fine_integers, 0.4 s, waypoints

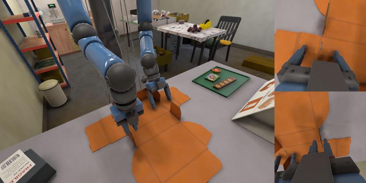R 609 -195 99, -2 0 -100, 1 -100 0, 23. L 497 38 20, 51 1 -86, 2 -100 0, 94. Base. Camera 891 -288 495, -71 34 -61, 49 87 -9
60886,-19519,9910,-31404,-157,330,2349,49674,3840,2007,-30267,-238,-8280,9374,0,0,0

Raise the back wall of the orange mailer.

62504,-19552,7127,-31433,-160,67,2349,49572,3879,730,-30245,-218,-8294,9400,2,8,3
